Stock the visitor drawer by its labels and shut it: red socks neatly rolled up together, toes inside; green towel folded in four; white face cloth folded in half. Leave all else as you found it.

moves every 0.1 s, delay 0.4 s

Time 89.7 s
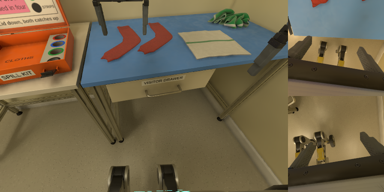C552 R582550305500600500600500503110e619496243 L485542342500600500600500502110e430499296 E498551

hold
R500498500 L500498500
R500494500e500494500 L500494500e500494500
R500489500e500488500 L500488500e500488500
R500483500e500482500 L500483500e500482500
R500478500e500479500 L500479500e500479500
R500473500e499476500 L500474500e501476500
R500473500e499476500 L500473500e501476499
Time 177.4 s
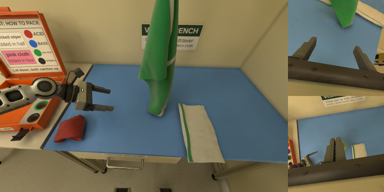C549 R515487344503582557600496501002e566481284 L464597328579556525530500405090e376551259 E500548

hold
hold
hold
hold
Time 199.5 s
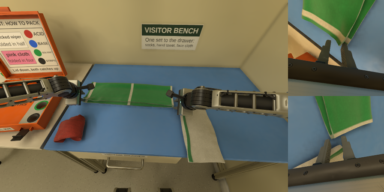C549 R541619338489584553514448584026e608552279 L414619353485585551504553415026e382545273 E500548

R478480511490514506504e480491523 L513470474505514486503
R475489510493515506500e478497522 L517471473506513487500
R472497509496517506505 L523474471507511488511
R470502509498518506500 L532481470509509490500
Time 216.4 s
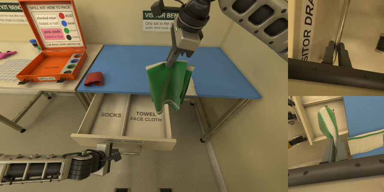C549 R520558334481596521506479598007e591534295 L466653289529586541495545411012e386573257 E500548

hold
hold
hold
L500502499499501500520
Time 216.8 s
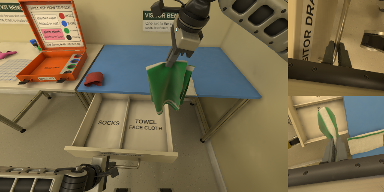C549 R520558334481596522506479598007e591535295 L465653276528589536495539408012e384573254 E500548

hold
L500499500
L499496500498500500500
L496486497492500501500
L493476495486500501500
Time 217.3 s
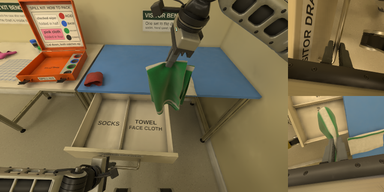C549 R520558334481596521506479598007e591535295 L465653275528589535495538408030e384572254 E500548

L491470497483500500500
L492468500483500499500
L492465503482500499500
L492465505482500499503
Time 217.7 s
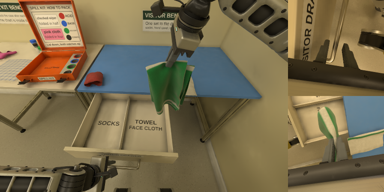C549 R520558334481596522506479598007e591534295 L463649274527592528494531405032e382567256 E500548

L492466508484498499500
L491467510487496499507
L488470515492493499500
L486474519497490500509
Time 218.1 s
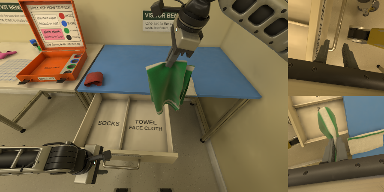C549 R520558334481596522506479598007e591534295 L460635275528596504494506400032e378555259 E500548

L484478523501487502500
L483480526503484503510
L482480527505483503500
L481480528506483503510
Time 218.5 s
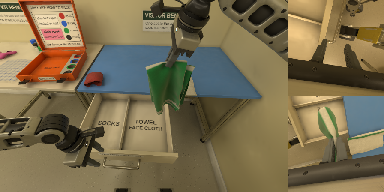C549 R520558334481596522506479598007e591534295 L456623279529595492500491400042e375549259 E500548

L481480528506484503500
L481481528505484503509
L481480527505483503500
L482481525505484502500
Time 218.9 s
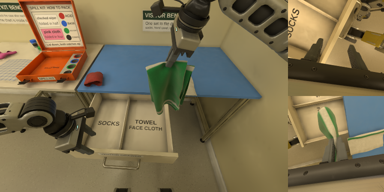C549 R520558334481596521506479598007e591534295 L448613291527596503525497403071e372542253 E500548

L488488516503490501500
hold
hold
hold
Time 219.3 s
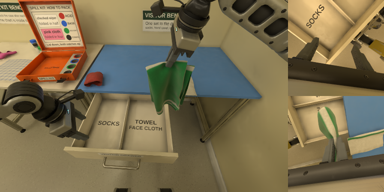C549 R520558334481596521506479598007e591534295 L441605301521597515545504411080e372540252 E500548

hold
hold
L501501500
hold
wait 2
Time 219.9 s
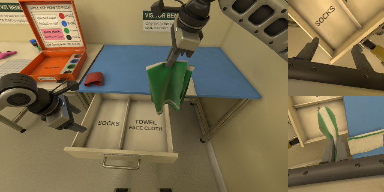C549 R520558334481596522506479598007e591534295 L438602306519596519552507415080e371539251 E500548

R485515506501500500500 L495497520501493499504
R470531512502500500500 L491495541503485498507e505499517
R462539515503500500500 L489494551503482497500
R463538515503500500500 L488493550503482497504
R464537515504500500500 L488493549503481497500
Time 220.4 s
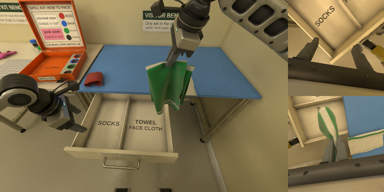C549 R520558334481596522506479598007e589535296 L438602306519596519553507416080e372539252 E500548

R466537517504500500500 L488493550503481497504
R472535524505500500500 L488493550503482497500
R479531531505499500500 L489492549503482497503
R487528540506499500500 L489493549503482497500
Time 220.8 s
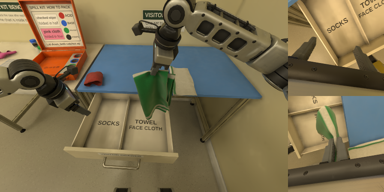C549 R506572339481595524506477597007e580541300 L434600324517595527571507430091e374539259 E500548

R493526543507500500500 L488493549504482497504
R499523531506500500500 L487493549504482497500e518500525
R504520511505500500500 L487493549503481497503e521500526
R510518484502500500500 L488493549503481497500e524499527
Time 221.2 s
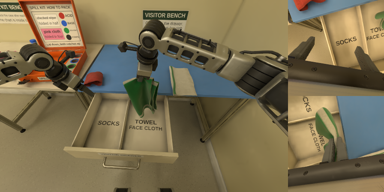C549 R493588351481594530505471595007e566548302 L429596348512593535589505455098e381541272 E500548

R514518462498500500500 L489494546503483497500
R514519451496500500500e530512490 L493496529502489499500
R514521450494500500500e528511489 L497498510501496500500
R514525451493500500500
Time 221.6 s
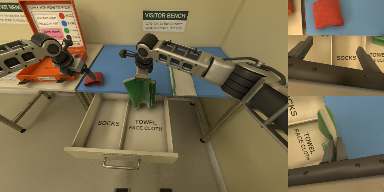C549 R493597361481591536505464593007e563551302 L424594367507591541597502478105e387542280 E500548

R513528453493500500500
R511532456493500500500
R509535458492500500500
R506538459492500500500
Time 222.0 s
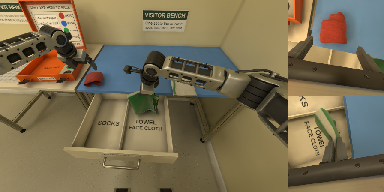C549 R498605343481593532505468595007e575556298 L421592379503590543600500494105e395542288 E500548

R504538460491500501500
R502538462491500501500
R499537464491500500500
R496537465491500500500
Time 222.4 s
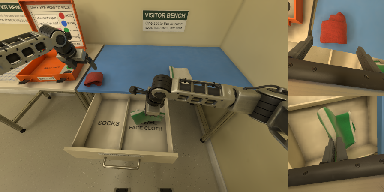C549 R503618324481595523506478597007e582564292 L421592379503590544600500494105e395541287 E500548

R494535468492500500500e494516491
R493531473494500501500e492513492
R493525482496500500500
R496518496497500500500
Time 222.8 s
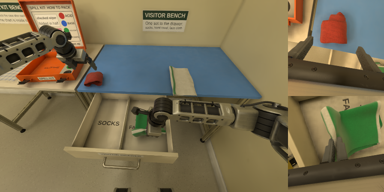C549 R503637306480598509506492599007e583575284 L421592379503590544600500494105e395542287 E500548

R498512507
R500506509
hold
hold
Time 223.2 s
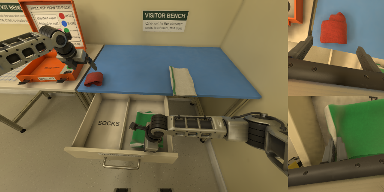C549 R500648297479598502506499600007e581579282 L421593379503590544600500494105e395542287 E500548

hold
hold
hold
L500500501
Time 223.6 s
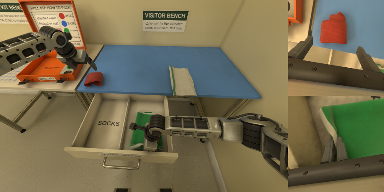C549 R500652299479598501506500600007e579580282 L421593379503590544600500494105e395542287 E500548

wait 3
R500479508501500501500
R501459517503500502500
R501450523503500503500
R500453526503500504500
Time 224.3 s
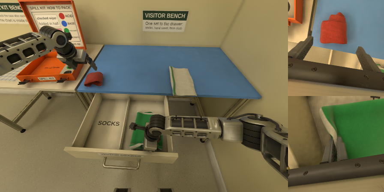C549 R500652299479598501506500600007e579580282 L421593379503590544600500494105e395542288 E500548

R499454529502500505500
R500455530502500506500
R500456531502499506500
R500458531502499506500
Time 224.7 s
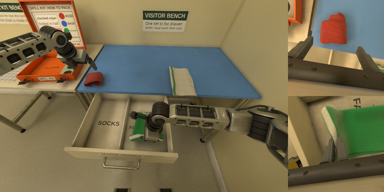C549 R500633308475597506506496600007e583572286 L421593379503590544600500494105e395542288 E500548

R500461531501500506500
R500463530501500507500
R499464529501500507500
R499466527500500506500e499484508
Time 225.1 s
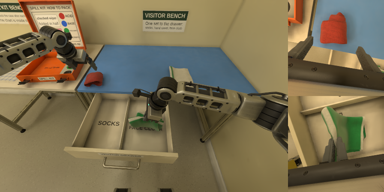C549 R500617319468594508506494600007e585566289 L421593379503590544600500494105e395542288 E500548

R498470521500499505500
R498476514501499504500
R499486507501500502500
hold
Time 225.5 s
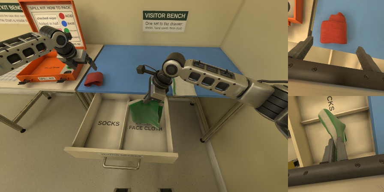C549 R500601332459591509506493600007e586560292 L421593379503590544600500494105e395542288 E500548

hold
hold
hold
hold
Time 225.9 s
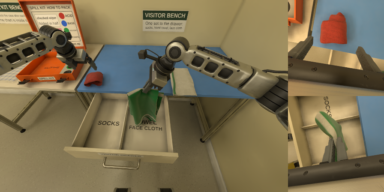C549 R500592337455589509506493600007e585555294 L421592379503590544600500494105e395542288 E500548

hold
R500501501
hold
R500500500
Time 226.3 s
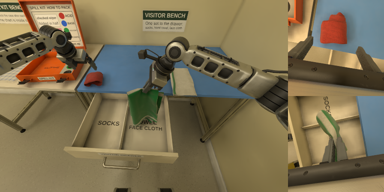C549 R500592337455589509506493600007e585555294 L421592379503590544600500494105e395542288 E500548

hold
hold
hold
hold
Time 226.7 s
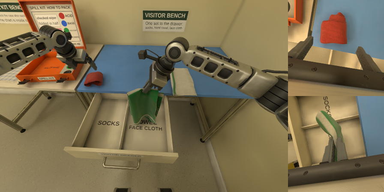C549 R500593337455589509506493600007e585555294 L421592379503590544600500494105e395542288 E500548

hold
hold
hold
hold
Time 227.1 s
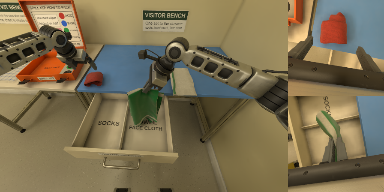C549 R500592337455589509506493600007e585555294 L421592379503590544600500494105e395542288 E500548

R495501523506504501500
R489502546511508501500
R487505555513509501500
R490507551514509502500
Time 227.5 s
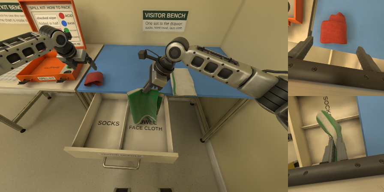C549 R500592337455589509506493600007e585555294 L421592379503590544600500494105e395542288 E500548

R495511533512507502500
R499513510508505502500
R504515483
R507517462501502501500e525510486
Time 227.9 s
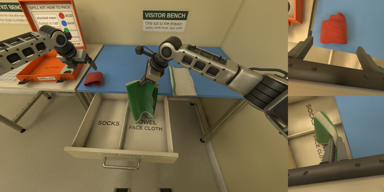C549 R496595357456585529518477596007e577556297 L421592379503590544600500494105e395542287 E500548

R508520452498501500500
R508522451496500499500
R507526453494499498500
R506529454494498498500
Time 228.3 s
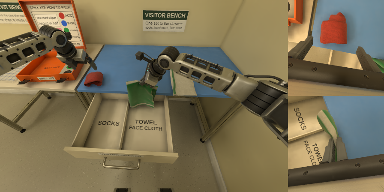C549 R497601352456582536523471593007e582560294 L421592379503590544600500494105e395542288 E500548

R505532457493497497500
R505535459493497495500
R503538461492497494500
R502538462492497494500
